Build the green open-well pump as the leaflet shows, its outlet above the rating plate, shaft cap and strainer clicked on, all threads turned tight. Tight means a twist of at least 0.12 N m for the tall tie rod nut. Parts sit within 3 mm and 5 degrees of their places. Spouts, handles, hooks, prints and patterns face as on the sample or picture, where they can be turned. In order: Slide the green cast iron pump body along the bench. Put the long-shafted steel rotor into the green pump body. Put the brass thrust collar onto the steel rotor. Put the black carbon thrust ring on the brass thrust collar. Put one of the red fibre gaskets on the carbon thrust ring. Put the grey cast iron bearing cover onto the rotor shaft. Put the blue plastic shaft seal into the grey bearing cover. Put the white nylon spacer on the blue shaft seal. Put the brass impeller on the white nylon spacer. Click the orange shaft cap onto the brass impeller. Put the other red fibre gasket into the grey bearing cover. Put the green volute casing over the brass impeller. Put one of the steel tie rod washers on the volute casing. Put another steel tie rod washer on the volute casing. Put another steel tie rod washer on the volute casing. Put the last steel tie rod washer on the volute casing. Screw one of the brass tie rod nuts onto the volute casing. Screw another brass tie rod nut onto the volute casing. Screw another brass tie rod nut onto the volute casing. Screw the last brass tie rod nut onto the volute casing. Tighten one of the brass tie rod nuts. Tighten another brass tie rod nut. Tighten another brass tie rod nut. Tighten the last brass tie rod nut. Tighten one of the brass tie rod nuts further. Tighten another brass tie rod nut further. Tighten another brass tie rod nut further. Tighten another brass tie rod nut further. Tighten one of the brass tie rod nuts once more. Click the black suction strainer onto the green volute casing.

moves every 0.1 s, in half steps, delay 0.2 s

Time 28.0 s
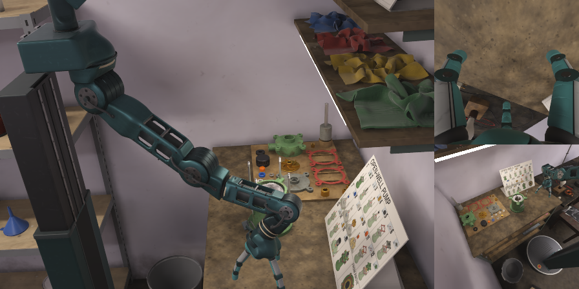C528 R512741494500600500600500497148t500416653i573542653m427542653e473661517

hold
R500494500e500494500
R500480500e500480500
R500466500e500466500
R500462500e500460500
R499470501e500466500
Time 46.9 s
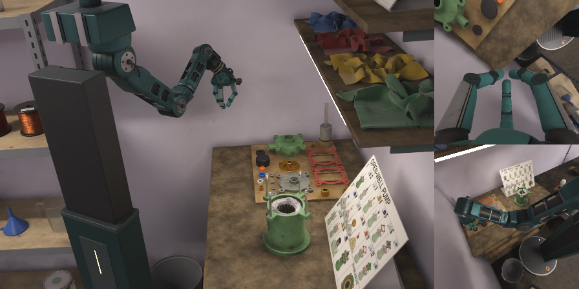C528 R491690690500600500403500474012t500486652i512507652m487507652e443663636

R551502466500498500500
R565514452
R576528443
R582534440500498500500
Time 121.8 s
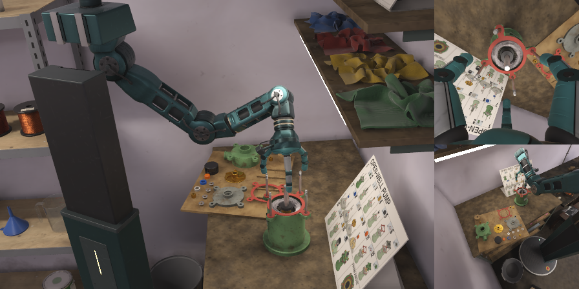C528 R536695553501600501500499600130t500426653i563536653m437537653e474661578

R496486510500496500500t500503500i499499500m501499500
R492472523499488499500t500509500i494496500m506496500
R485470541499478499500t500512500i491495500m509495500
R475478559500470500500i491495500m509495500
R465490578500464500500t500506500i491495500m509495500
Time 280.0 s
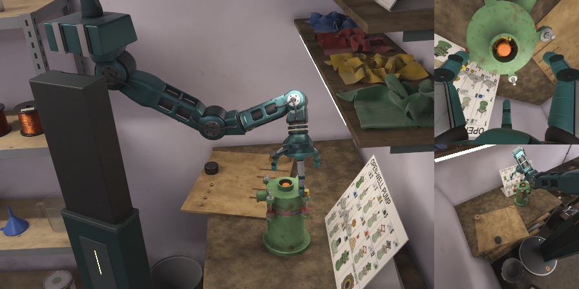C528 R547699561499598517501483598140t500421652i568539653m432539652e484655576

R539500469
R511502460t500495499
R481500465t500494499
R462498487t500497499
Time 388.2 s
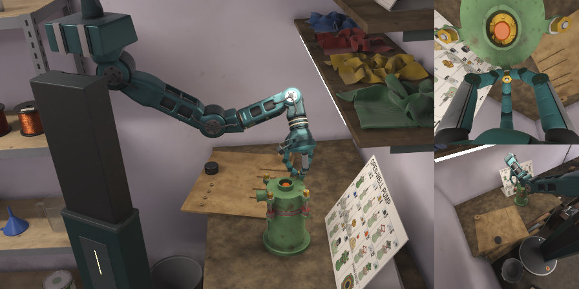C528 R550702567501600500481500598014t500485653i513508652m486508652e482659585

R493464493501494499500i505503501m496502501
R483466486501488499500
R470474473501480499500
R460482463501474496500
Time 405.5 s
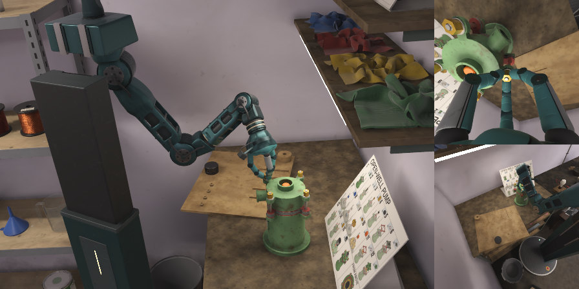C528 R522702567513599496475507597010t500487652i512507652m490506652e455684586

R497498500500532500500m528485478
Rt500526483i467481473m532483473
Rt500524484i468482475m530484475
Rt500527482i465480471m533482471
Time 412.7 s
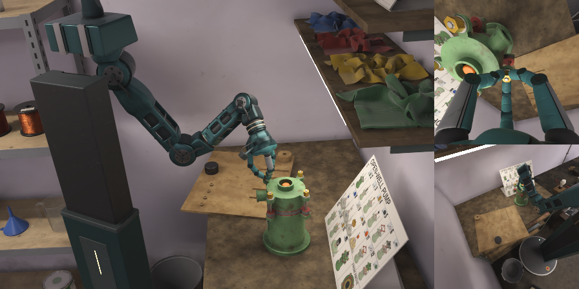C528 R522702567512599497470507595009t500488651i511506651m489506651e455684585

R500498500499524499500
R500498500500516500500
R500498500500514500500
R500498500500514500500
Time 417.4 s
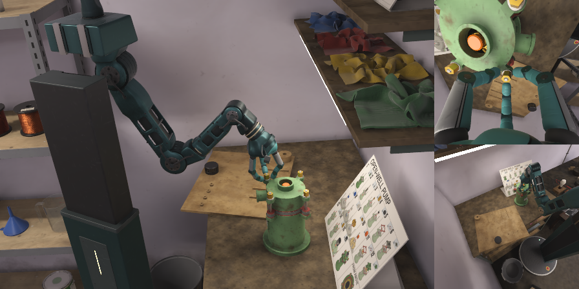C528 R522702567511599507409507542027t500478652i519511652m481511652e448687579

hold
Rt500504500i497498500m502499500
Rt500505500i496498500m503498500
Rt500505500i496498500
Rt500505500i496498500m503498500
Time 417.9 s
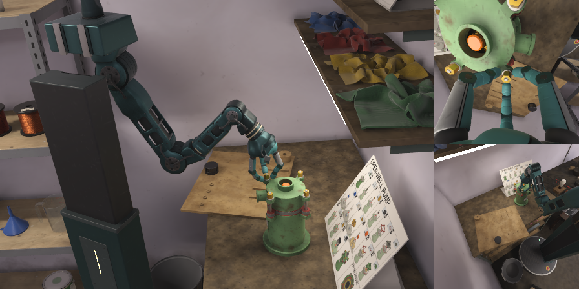C528 R522702567511599507409507542024t500480652i518510652m482510652e448687579

Rt500505500i496498500m503498500
Rt500505500i496498500m504498500
Rt500499500i496498500m504498500
Rt500504498i496498498m503498498
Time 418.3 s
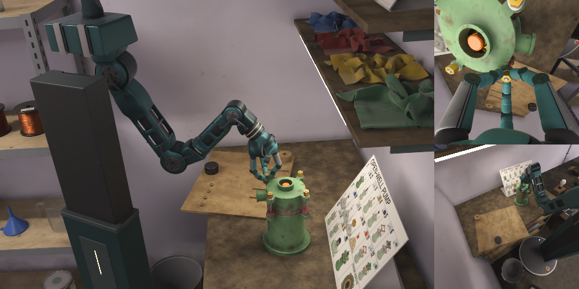C528 R522702567511599507409507542015t500486653i513508653m486508652e449687579

Rt500518490i480488486m520489487
Rt500530481i467481472m532481473
R500500500500504500500t500534475i462478463m538478464
R499498501500518500500t500534475i462478462m538478463
R499498501500530500500
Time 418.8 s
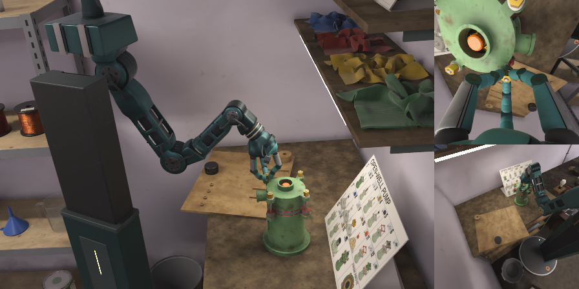C528 R522702567511599507409507542010t500487652i511506651m488507651e448687579

R499498501500536500500t500534475
R499498501500538500500
R499498501500538500500
R499498501500534500500
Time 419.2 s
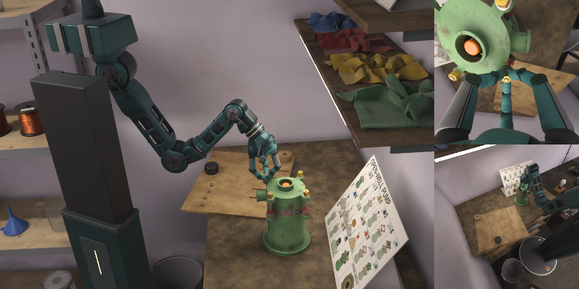C528 R522703567512599505418507557009t500488652i511506651m488507651e449687580

R499498501500526500500
R499498501500520500500
R499500501500492500500
hold
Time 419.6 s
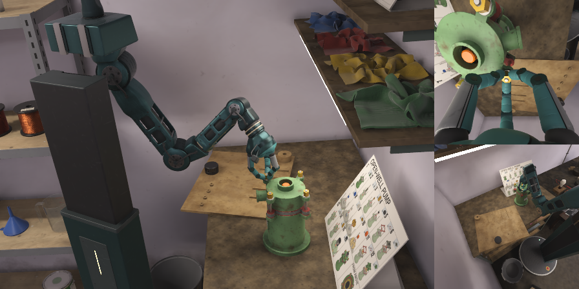C528 R522703567512599502432507573009t500488652i511506651m488507651e450686582

hold
hold
hold
R500498500500494500500t500519489i478487485m522487485
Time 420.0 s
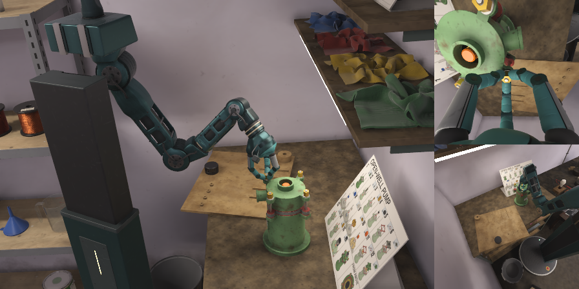C528 R522703567512599503429507570009t500488652i511506651m488507651e450686582

R500498500499488499500t500501500i499500500m501500500
R499500501499484499500t500499500i501500500m499500500
R499500501499484499500t500499500m499500500
R500502500497486500500t500499499i501500499m499501499
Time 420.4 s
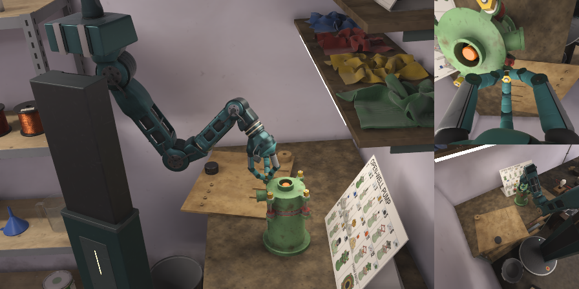C528 R522702567513599503424508565013t500486653i513507652m487508652e449687582

R500498500497490500500t500498499i502501499m498501499
R500484500500494500500t500493499i506503500m494503500
R500468500t500493500i506503501
R511460500499496501500t500496501m497502501
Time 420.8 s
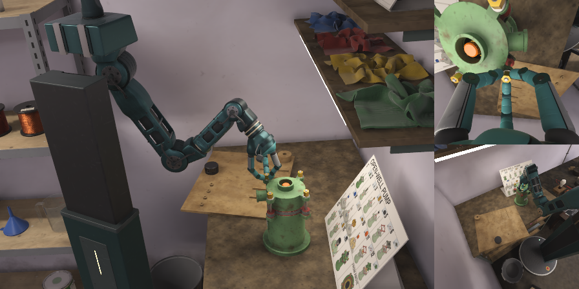C528 R522701567512599503419509559019t500482652i515509651m484509651e449687581

R527462498499494504500
R555474498499488507500
R581488498496482510500
R598498501496478513500
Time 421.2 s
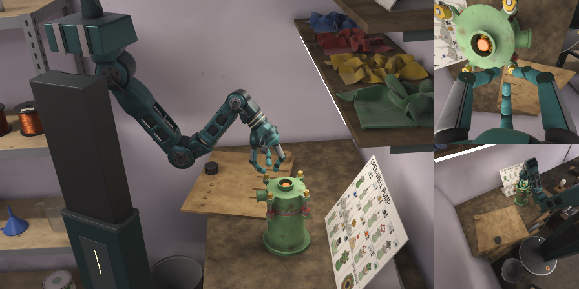C528 R528694567510600502417507555028t500478653i519511652m481511652e458682580

R599508500497478511500
R579518500497482508500
R552528498499488504500
R525536500499494501500
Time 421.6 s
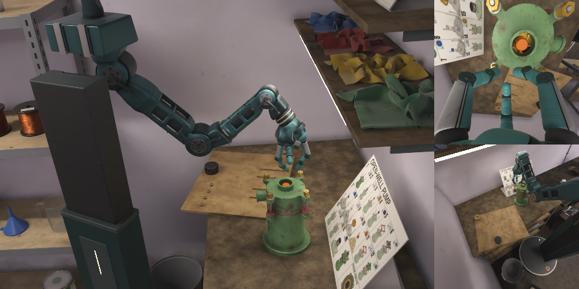C528 R545695567501600501410501543028t500478653i519511652m481511652e470672579

R507536499
R499524501
R499510501
hold
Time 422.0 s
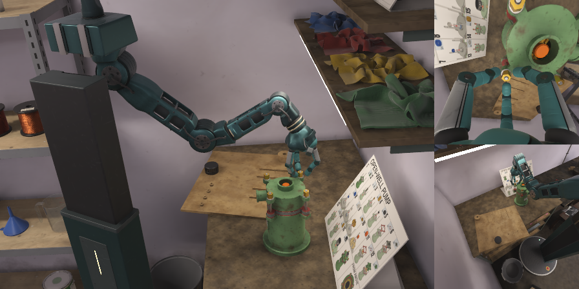C528 R550702567499600500408499539028t500478653i519511652m481511652e474669579

hold
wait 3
Rt500506499i496498500m504498500
Rt500506499
Rt500505500i496498500m504498500
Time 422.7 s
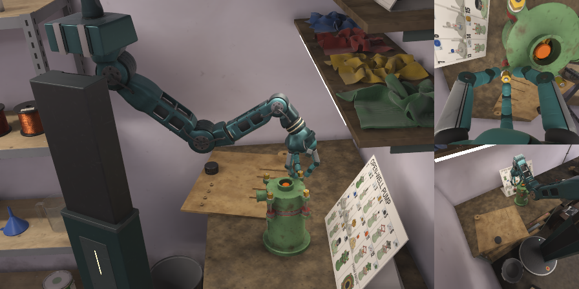C528 R550702567500600500408500539027t500478653i519511652m481511652e473670579

Rt500504500i496498500m504498500
Rt500504500i496498500m504498500
Rt500499500i496498500m504498500
Ri496498500m499500500
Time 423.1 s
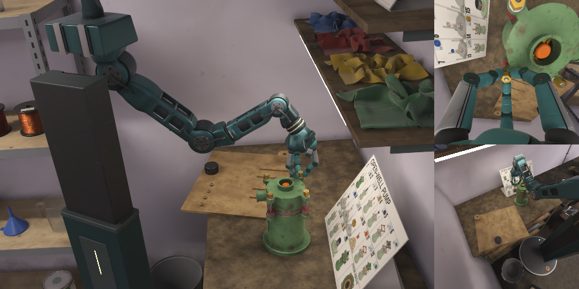C528 R550702567500600500408500539015t500485653i514508652m486508653e473670579

Rt500508497i492496496m508495496
Rt500521489i477487483m524486483
Rt500527483i470482474m532482474
R500500500500510500500t500526484m531482475
R500498500500528500500t500528482i468482472m534481472
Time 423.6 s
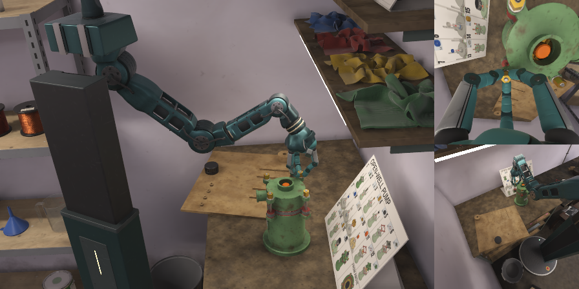C528 R550702567500600500408500539011t500486652i511506652m487507652e473670579

R500498500500542500500t500531479i465480467m537479467
R500498500500548500500t500534476i462478462m539477462
R500498500499544499500
R500498500499532499500
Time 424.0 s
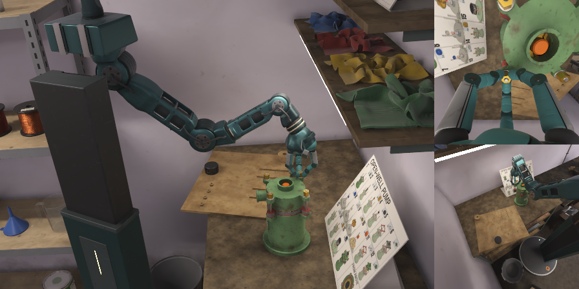C528 R550703567500600500418499557009t500487652i510506651m488507651e474668581

R500498500500522500500t500533475
R500500500500496500500
hold
hold
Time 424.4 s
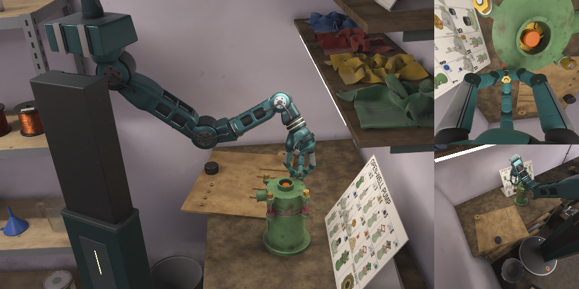C528 R550703567500600500430500572009t500487651i510506651m488507651e475667582

hold
hold
R500500500500494500500t500526483i469483474m532482474
R500498500500486500500t500509495i488493493m512493493
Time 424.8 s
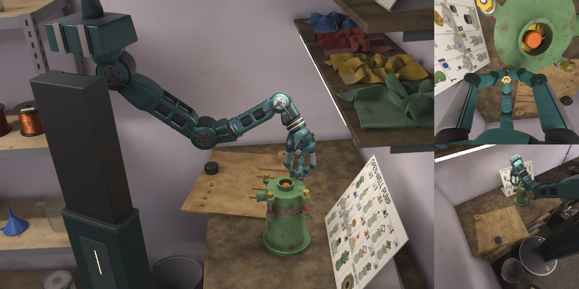C528 R550703567500600500427500568009t500487651i510506651m488507651e475668582

R500498500500484500500t500499500i500500501m500500501
R500500500500484500500t500499500i501500500m499500500
R500500500500486500500t500499499i501501499m499501499
R500498500500488500500t500499499i501501499m499501499
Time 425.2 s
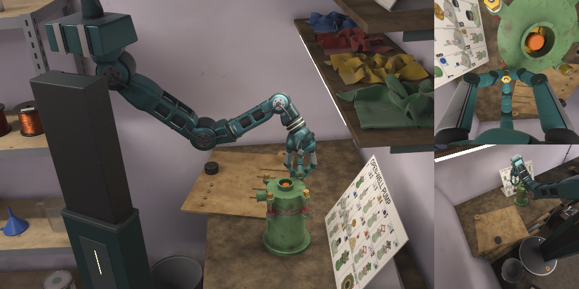C528 R550702567500600500420500560013t500485652i512507652m486508652e474669581

R500486500t500495500i505503500m496502500
R499470499t500494501i506504501m495503501
R489462492m496502501
R479464482500502497500
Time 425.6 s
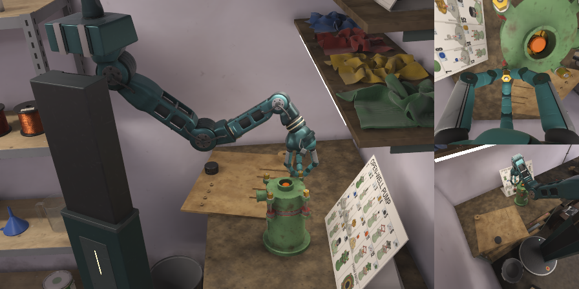C528 R550701567500600500417500555020t500481651i515509652m484509652e474669581

R459472462503506494500
R440482444504508493500
R425492431506510491500
R419498425504510490500
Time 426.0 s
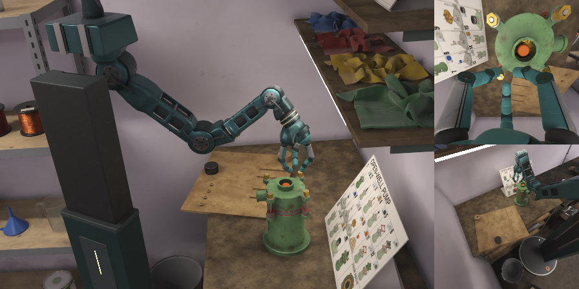C528 R544694561503600501418502557027t500478652i519511652m481511653e473670579

R422504425503510492500
R429510432504510493500
R447520451504508496500
R465530468503504497500
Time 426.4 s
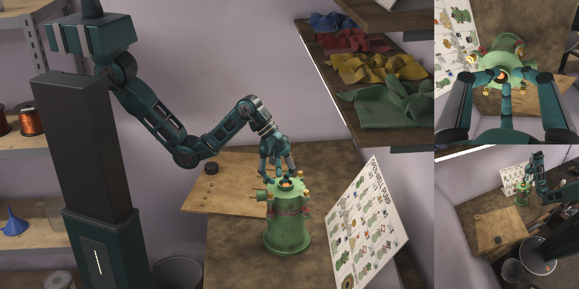C528 R526694544511599504423506564027t500478652i519511653m481511653e458680570

R482536485
R494536494
R500524500
hold
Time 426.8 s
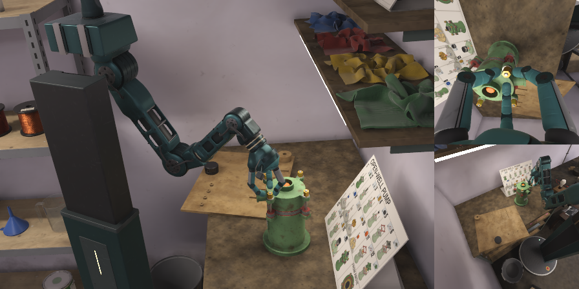C528 R522700540513599505425506565027t500478652i519511653m481511653e453683568

hold
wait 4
Rt500504500i496497500m504497500
hold
Rt500504500i495497500m505497500
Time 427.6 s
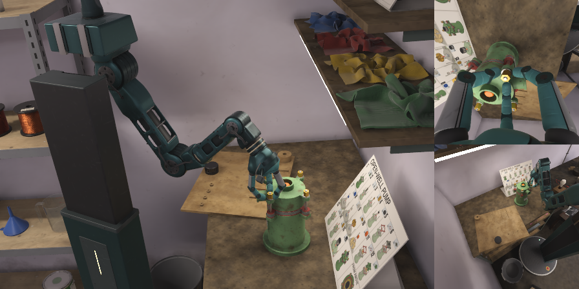C528 R522702540513599505425506565027t500478652i519511653m481511653e451684569

Rt500504500i495497500m505497500
Rt500504500i495497500m505497500
Rt500499500i495497500m505497500
Rt500511494i486492491m515492491
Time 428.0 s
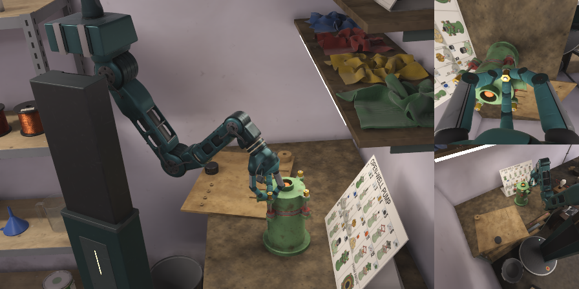C528 R522702540513599505425506565015t500483652i513507653m487508653e451684569

Rt500523486i473485478m527484478
Rt500530481i466480468m535480467
Rt500527484i469482473m532481472
R500498500t500525484i470482474m531482473
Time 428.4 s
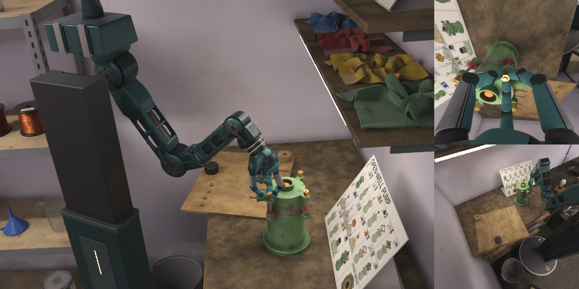C528 R522702540512599505425506565010t500485651i510506652m489506652e451684569

R501498499t500528481i467481469m534480468
R503498500499508499500t500531478i464479464m537478463
R503498500499522499500t500532477i463478462m538478461
R503498500499534499500
R503498500501538499500
R503498500501532499500
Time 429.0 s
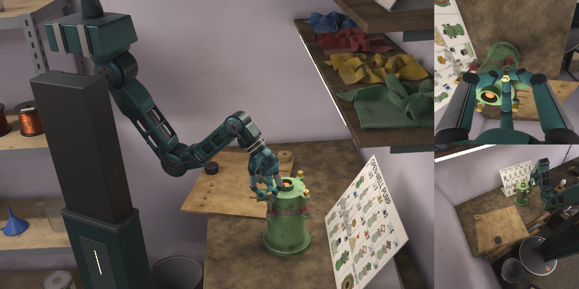C528 R522702540513599503429507570009t500485651i510506651m489506652e451684570

R501498499500524500500
R501498499499518499500
R501498499499514499500
R501498499500514500500
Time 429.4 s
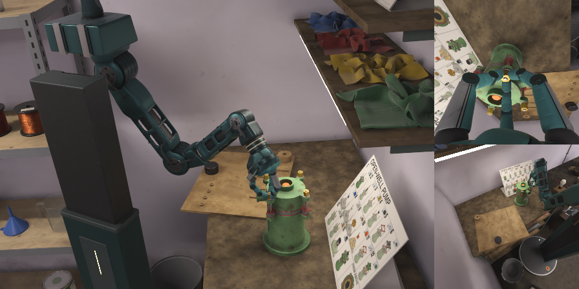C528 R522702540513599501446506584009t500486651i510506651m489506652e453684571

R501498499500514500500
R501498499500514500500
R501498499499514499500
R501498499500514497500
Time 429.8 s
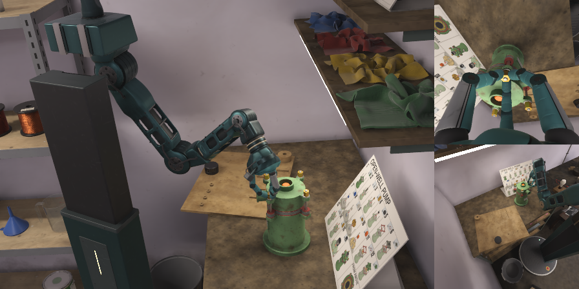C528 R522702540513599500453507588009t500486651i510506651m489506652e454683572

R501498499501514499500
R501498499500514500500
R501498499500514500500
R501498499499514499500
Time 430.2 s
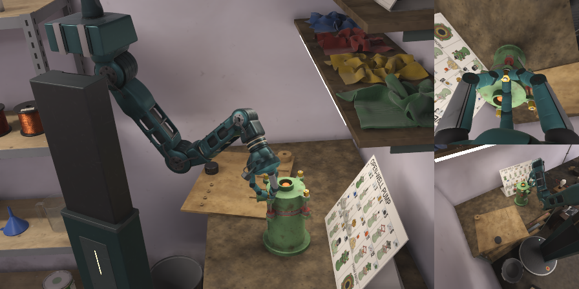C528 R522702540514599499461507592009t500485651i510506651m489506652e454683572

R501498499499514499500i463478462m538477460
R501498499500514500500
R501498499501516499500
R501498499501516499500
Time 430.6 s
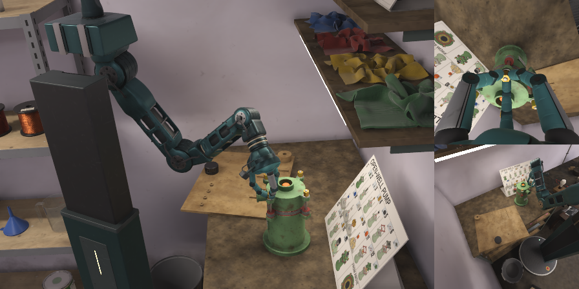C528 R522702540514599497469507595009t500485651i510506651m489506652e455683573

R501498499500514500500
R501498499500520500500
R501498499499530499500
R501498499499532499500
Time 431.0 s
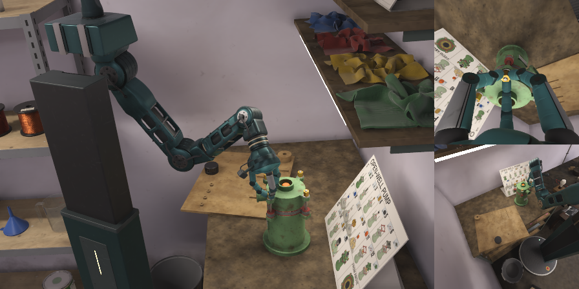C528 R522702540513599497477506597009t500485651i510506651m489506652e457682573

R501498499500524500500
R501498499500518500500
R501498499500516500500
R501498499500516497500i463477462m538477460
